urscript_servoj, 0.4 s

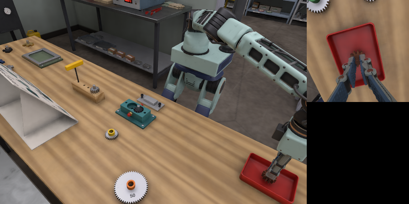R joints -33 73 54 46 -53 78 -21, 459 528 55, 1 0 -100, 100 1 1, 11. Torso joints 370. Base. Camera 964 439 596, -62 -47 -63, -62 78 3
servoj([-0.5688, 1.2671, 0.9465, 0.8104, -0.9163, 1.3664, -0.3645])
rq_move(234)
set_torso([0.370])
set_base([0.000, 0.000, 0.0000])

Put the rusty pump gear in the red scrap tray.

servoj([-0.5698, 1.2682, 0.9461, 0.8084, -0.9163, 1.3673, -0.3653])
rq_move(192)
